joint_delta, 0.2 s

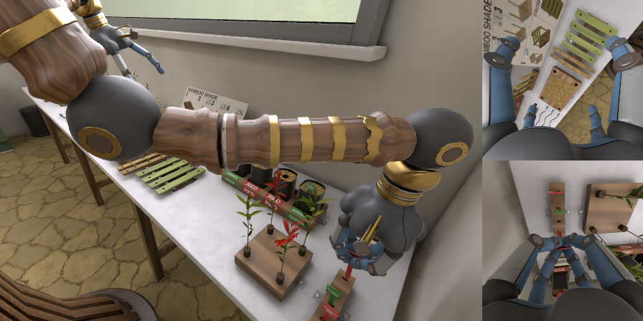R joints 20 22 31 75 -7 -97 -93, 539 -621 152, 2 9 -100, 73 68 7, 3, tips 0 -11 178, 12 -1 177, -1 11 178, -13 1 178. L joints -90 40 109 135 -27 -100 32, 519 203 367, 33 -3 -95, -31 -95 -8, 195, tips 0 110 179, 110 0 179, 0 -110 179, -110 0 179. Torso joints 695. Base. Camera 157 -636 561, 64 56 -53, 67 -74 2

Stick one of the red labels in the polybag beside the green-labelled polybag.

R499537490485492496513497t500510494i485501491m501483490r515498491 L501500499499500500500500 B500500500
